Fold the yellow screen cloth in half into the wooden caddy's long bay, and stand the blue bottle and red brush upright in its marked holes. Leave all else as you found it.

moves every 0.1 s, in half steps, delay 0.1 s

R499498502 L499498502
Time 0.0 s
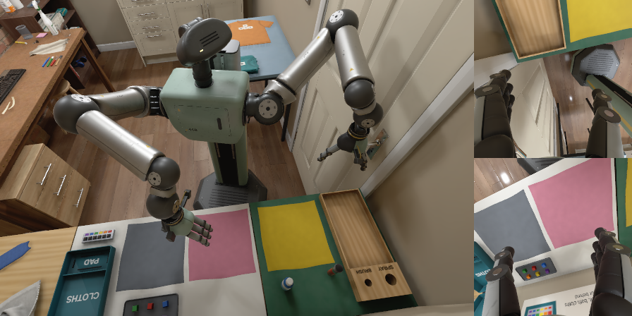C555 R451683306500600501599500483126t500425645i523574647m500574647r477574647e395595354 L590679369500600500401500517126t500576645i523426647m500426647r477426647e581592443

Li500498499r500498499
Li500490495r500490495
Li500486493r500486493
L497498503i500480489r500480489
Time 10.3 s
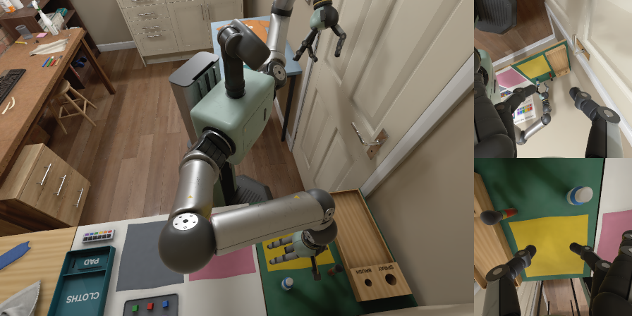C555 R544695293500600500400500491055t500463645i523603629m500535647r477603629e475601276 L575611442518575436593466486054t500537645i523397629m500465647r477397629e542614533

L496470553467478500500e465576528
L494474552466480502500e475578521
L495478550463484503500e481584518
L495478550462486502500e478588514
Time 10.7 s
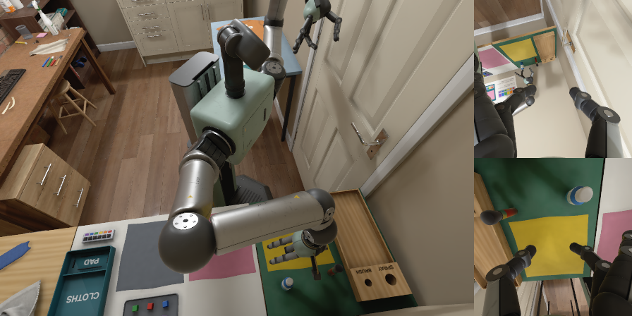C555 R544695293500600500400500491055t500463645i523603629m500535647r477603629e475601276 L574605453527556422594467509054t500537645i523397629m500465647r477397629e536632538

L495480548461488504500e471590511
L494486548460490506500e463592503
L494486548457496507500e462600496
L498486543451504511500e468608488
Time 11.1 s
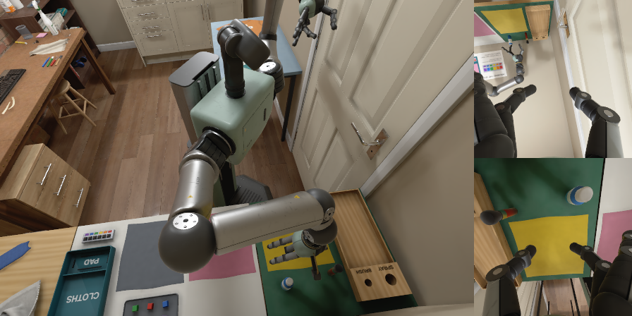C555 R544695293500600500400500491055t500463645i523603629m500535647r477603629e475601276 L574601463530531410594477524054t500537645i523397629m500465647r477397629e529653539

L504486535448512513500e485608480
L506482525449520514500e525602474
L506474507456528515500e565582473
L502464486465532515500e587554474
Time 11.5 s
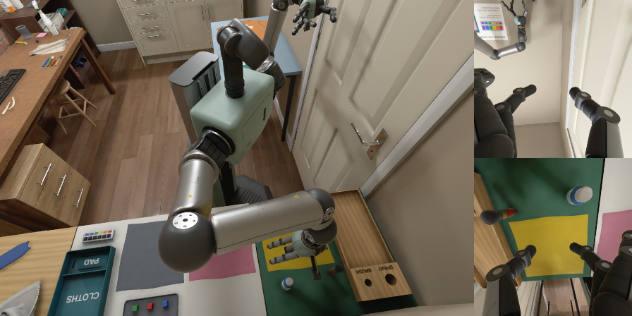C555 R544695293500600500400500491055t500463645i523603629m500535647r477603629e475601276 L575596468515498401599496515054t500537645i523397629m500465647r477397629e534674534

L495454463481534513500e595516480
L483442437496536514500
L471436414511534514500e585430501
L463440397527524512500e574388507
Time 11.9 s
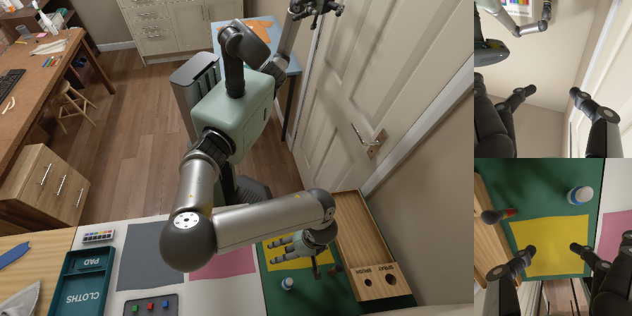C555 R545695293500600500400500491055t500463645i523603629m500535647r477603629e475601276 L572584455489494401599507489054t500537645i523397629m500465647r477397629e554669532

L457452386538514513500e580362497
L458470384543504511500
L462486381546496510500
L467502379550490510500
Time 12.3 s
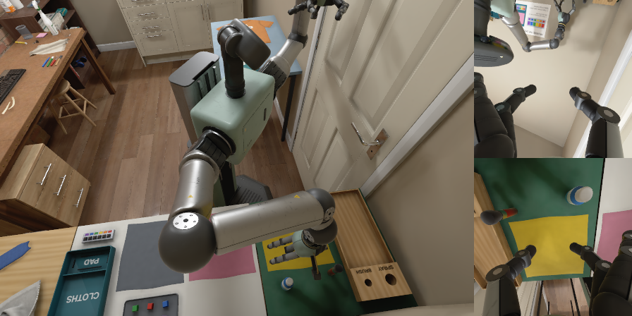C555 R544695293500600500400500491055t500463645i523603629m500535647r477603629e475601276 L563578430484524404597520489054t500537645i523397629m500465647r477397629e572637527

L471520375554486507500e561332416
L477536377553484504500e534348412
L481550382553480504500e514358407
L486562390551480504500e504376401
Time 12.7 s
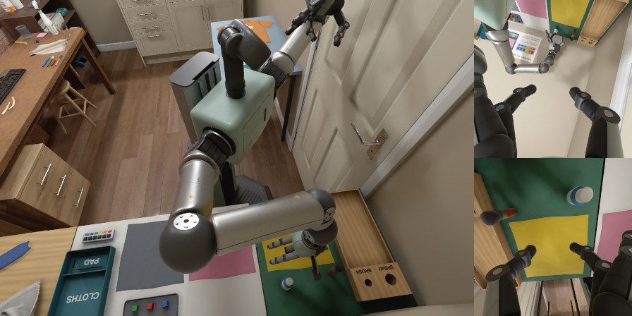C555 R544695293500600500400500491055t500463645i523603629m500535647r477603629e475600276 L559587403493560421596526511054t500537645i523397629m500465647r477397629e581603508

L490574397550482501500e495390396
L493584404547484499500e487404399
L493592413545486498500e486420395
L493600424543490498500e485434392
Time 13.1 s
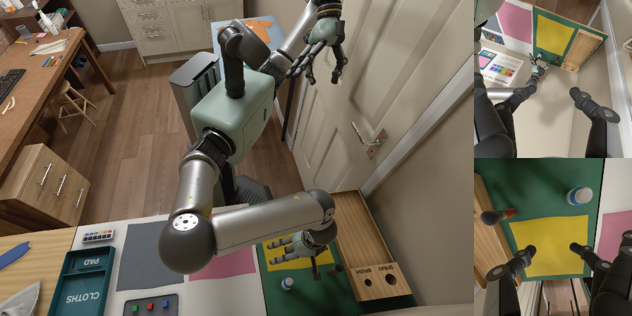C555 R544695293500600500400500491055t500463645i523603629m500535647r477603629e475600276 L558606382501585448593518531054t500537645i523397629m500465647r477397629e578581485

L492606430541492497500e482446391
L490612436539494496500e487460384
L487616441537496497500e496476375
L486614449534500498500e500490375
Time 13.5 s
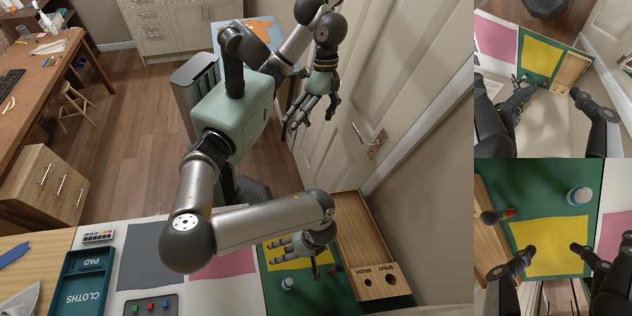C555 R544695293500600500400500491055t500463645i523603629m500535647r477603629e475601276 L556631368506597476592504539054t500537645i523397629m500465647r477397629e575572459

L485616456532502497500e500502375
L483616461528506497500e500514379
L478620461523508497500e501526382
L476618461520512500500e501536386
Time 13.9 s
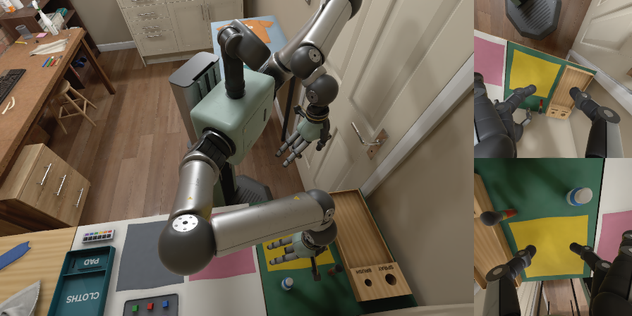C555 R544695293500600500400500491055t500463645i523603629m500535647r477603629e475601276 L552658359507600499593494536054t500537645i523397629m500465647r477397629e575574431

L473616459514516502500e502546395
L471614452506520505500e506554406
L475604449498520508500e513560418
L479590451494520508500e519562434
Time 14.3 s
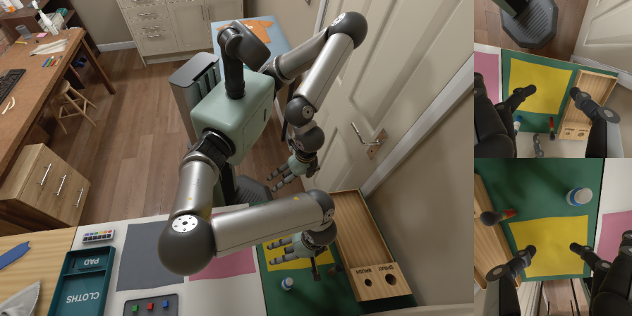C555 R544695293500600500400500491055t500463645i523603629m500535647r477603629e475600276 L546683348504600505597495522054t500537645i523397629m500465647r477397629e575585409

L485572456492518507500
L490546469491512505500
L493524481494506504500
L498508495
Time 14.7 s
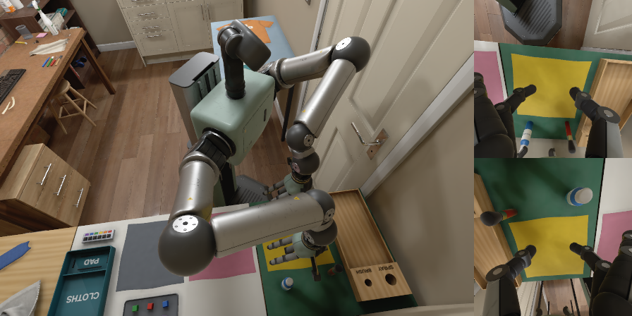C555 R544695293500600500400500491055t500463645i523603629m500535647r477603629e475600276 L544695340500600501599500513054t500537645i523397629m500465647r477397629e577594402

hold
hold
hold
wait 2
L498496505
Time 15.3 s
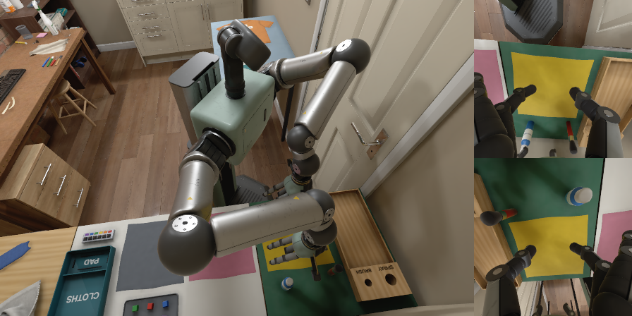C555 R544695293500600500400500491055t500463645i523603629m500535647r477603629e475601276 L544695340500600501599500513054t500537645i523397629m500465647r477397629e578594402

hold
hold
hold
R500508504 L501508503
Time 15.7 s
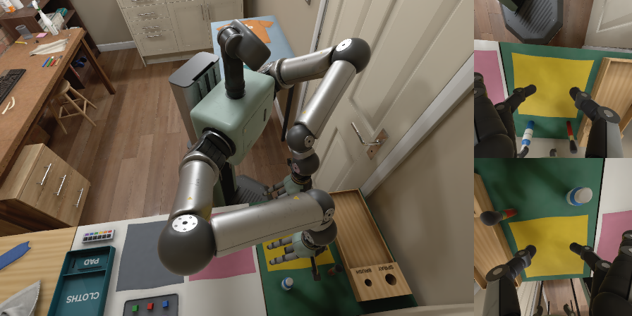C555 R544695293500600500400500491055t500463645i523603629m500535647r477603629e475601276 L543695340500600500599500513054t500537645i523397629m500465647r477397629e578594402

R502520505 L499520502
R505540509501498498500 L497538501499500497500
R509556513500498496500e520544481 L497554501
R511574514500498496500e526556477 L497572501500502496500
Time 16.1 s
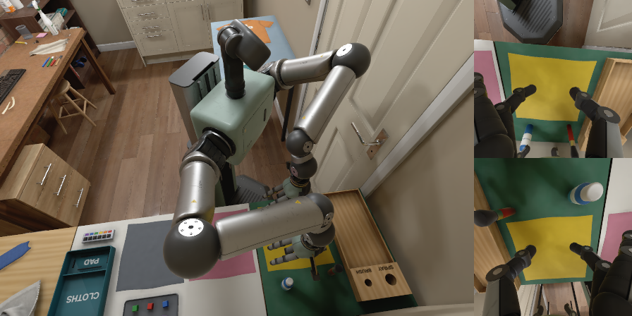C555 R545704294501600500401501490055t500463645i523603629m500535647r477603629e478606274 L543703340501600500599499513054t500537645i523397629m500465647r477397629e578598399

R511582514500498496500e529564476 L499582502
R510578511500498496500e526558481 L499576502499500497500
R505566509e521548488 L499562502499500497500
R501544507e512544488 L498542504
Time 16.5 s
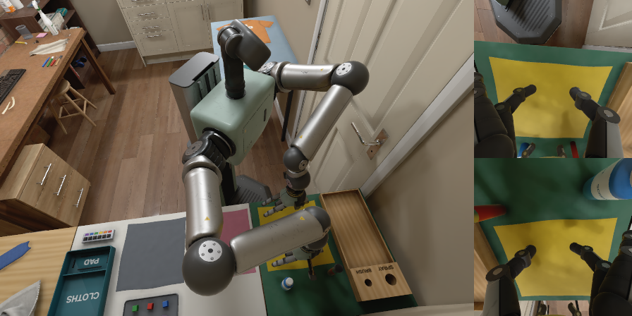C555 R548721296503600500401503489055t500463645i523602629m500535647r477602629e483618270 L543720340504600501599496512054t500537645i523397629m500465647r477397629e578607392

R500526504 L497526503
R499510502 L498510504
R499502502500498500500
hold
